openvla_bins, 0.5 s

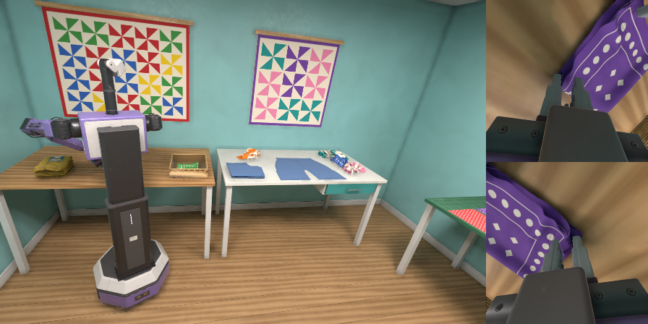R -1079 -14 1946, 17 97 18, -83 4 55, 18. L -1048 51 1806, 14 67 73, 63 -63 46, 18. Base. Camera 881, 9 -91 -39

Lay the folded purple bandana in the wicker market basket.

124 126 130 135 127 137 48 125 128 123 128 128 128 48 128 128 128
